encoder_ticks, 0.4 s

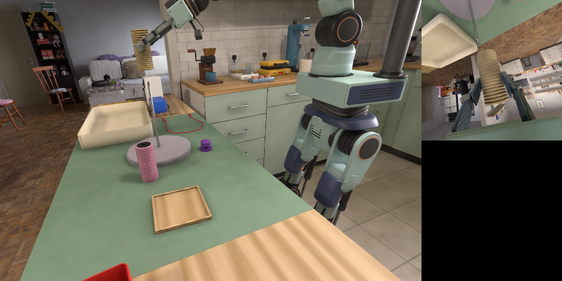R joints 5 15 -4 115 -7 -10 7, 679 -94 410, 85 -12 -52, 14 99 -1, 54. Torso joints 444. Base. Camera 627 731 409, -17 -90 -41, -98 21 -5
2100,2222,1999,3360,1970,1940,2128,54,444,0,0,2048

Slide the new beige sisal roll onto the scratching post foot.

2115,2242,1996,3361,1966,1914,2132,40,444,0,0,2048
